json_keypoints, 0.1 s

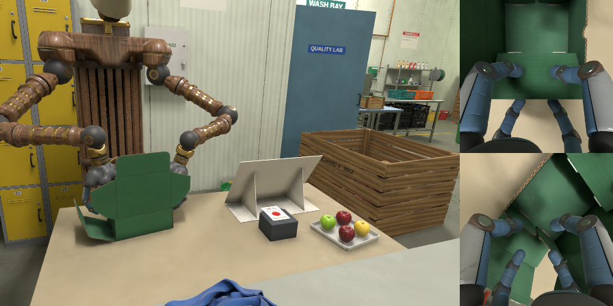R 666 -85 106, -1 13 -99, 100 8 0, 73, tips 0 -45 178, 46 0 179, 0 48 179, -45 0 179. L 651 127 85, 4 -41 -91, -64 -71 29, 73, tips 0 46 179, 47 1 179, 0 -46 179, -46 0 178. Base. Camera 1842 -153 682, -86 42 -29, 42 91 5
{"right": {"points": [666.8, -100.2, 224.6, 619.3, -88.8, 105.4, 712.5, -81.5, 105.6], "thumb": [0.0, -45.4, 178.5], "index": [45.8, -0.1, 178.8], "middle": [-0.1, 47.6, 179.0], "ring": [-45.4, 0.1, 178.6]}, "left": {"points": [645.5, 175.9, 194.1, 620.9, 93.8, 98.2, 680.5, 159.4, 71.4], "thumb": [0.0, 46.4, 179.3], "index": [46.7, 1.1, 179.2], "middle": [-0.4, -45.9, 178.7], "ring": [-46.0, -0.4, 178.4]}, "base": [0.0, 0.0, 0.000]}

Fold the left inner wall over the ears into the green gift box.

{"right": {"points": [665.3, -99.8, 213.5, 616.0, -88.9, 93.7, 715.7, -81.2, 95.1], "thumb": [0.0, -51.5, 180.7], "index": [46.1, 0.0, 178.9], "middle": [-1.1, 47.6, 179.9], "ring": [-45.7, 0.1, 178.7]}, "left": {"points": [646.6, 176.7, 193.2, 621.6, 95.1, 97.0, 681.0, 160.7, 70.3], "thumb": [0.0, 46.9, 179.4], "index": [46.0, -0.2, 178.7], "ring": [-46.1, -0.3, 178.4]}, "base": [0.0, 0.1, 0.000]}
